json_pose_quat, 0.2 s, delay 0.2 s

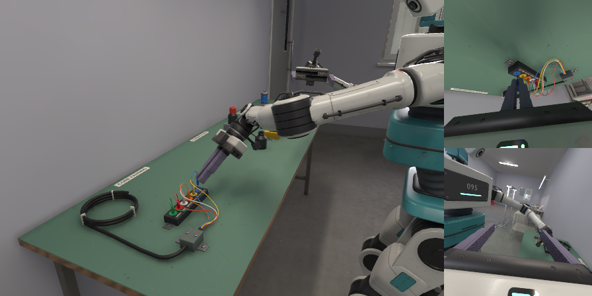R 412 -84 324, -34 94 -7, 94 34 7, 128. L 600 370 64, 35 62 -70, -87 48 0, 7. Base. Camera 97 982 467, 53 -77 -36, -83 -56 -2
{"right": {"position": [0.412, -0.084, 0.324], "rotation": [0.544, -0.400, -0.612, -0.412], "gripper": 0.128}, "left": {"position": [0.600, 0.370, 0.064], "rotation": [0.334, -0.468, 0.794, 0.196], "gripper": 0.007}, "base": [0.000, 0.000, 0.000]}

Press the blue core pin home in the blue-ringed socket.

{"left": {"position": [0.600, 0.370, 0.057], "gripper": 0.000}}
